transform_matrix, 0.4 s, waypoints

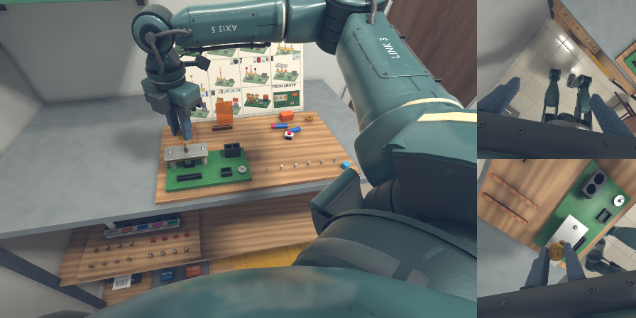R 474 -206 126, 0 -1 -100, -94 -33 1, 23. L 376 179 340, 0 0 -100, 0 -100 0, 110. Base. Head -40 46. Camera 91 -52 441, 53 -45 -72, -65 -76 0
right matrix: 0.335 -0.942 -0.004 0.474 -0.942 -0.335 -0.006 -0.206 0.005 0.006 -1.000 0.126; gripper: 0.023
left matrix: 1.000 -0.001 0.001 0.376 -0.001 -1.000 -0.001 0.179 0.001 0.001 -1.000 0.340; gripper: 0.110
base: 0.000 0.000 0.000
head: -0.702 0.800

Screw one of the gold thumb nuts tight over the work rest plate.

right matrix: 0.336 -0.942 0.000 0.483 -0.942 -0.336 -0.002 -0.168 0.002 0.001 -1.000 0.107; gripper: 0.000
left matrix: 1.000 -0.001 0.001 0.376 -0.001 -1.000 -0.002 0.179 0.001 0.002 -1.000 0.340
